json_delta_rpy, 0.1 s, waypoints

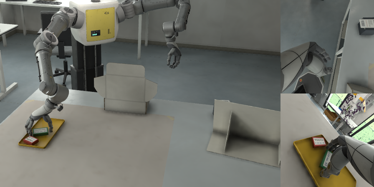R 653 -635 23, 0 0 -100, -30 -95 0, 83, tips 10 1 134, 25 101 136, 6 100 136, -11 101 131. L 592 249 201, 25 -57 -78, -12 -82 56, 24, tips 15 -30 134, 25 -71 136, 6 -71 135, -11 -71 131. Base. Camera 2143 -1066 975, -74 52 -44, 56 83 3

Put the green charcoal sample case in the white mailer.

{"right": {"position": {"x": 0.3, "y": -0.5, "z": -2.9}, "rotation": {"roll": -0.2, "pitch": -0.3, "yaw": -0.5}, "thumb": {"thumb_x": 0.2, "thumb_y": 0.7, "thumb_z": 0.1}, "index": {"index_x": 0.0, "index_y": -0.4, "index_z": 0.0}, "middle": {"middle_x": 0.0, "middle_y": 0.1, "middle_z": 0.0}, "ring": {"ring_x": 0.1, "ring_y": -0.3, "ring_z": -0.2}}, "left": {"position": {"x": 0.7, "y": -0.4, "z": -0.3}, "thumb": {"thumb_x": 0.3, "thumb_y": 0.5, "thumb_z": -0.2}, "index": {"index_x": -0.1, "index_y": -1.6, "index_z": 0.0}, "middle": {"middle_x": 0.0, "middle_y": 0.5, "middle_z": 0.0}, "ring": {"ring_x": 0.0, "ring_y": -0.8, "ring_z": 0.0}}, "base": {"forward": 0.0, "left": -0.4, "turn_left": 0.0}}
